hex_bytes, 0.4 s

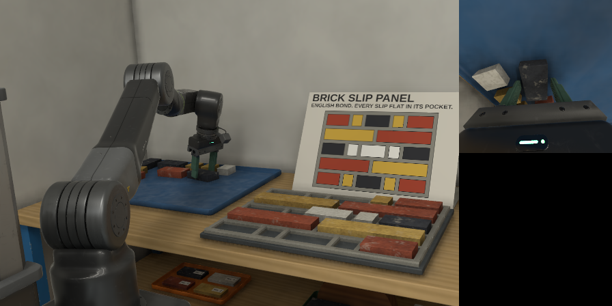R -110 411 1615, -17 97 18, -70 0 -71, 62. Base. Camera 440, -1 22 98, 100 6 0

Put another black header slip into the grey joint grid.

7FE7FC811800800800CD3800800800
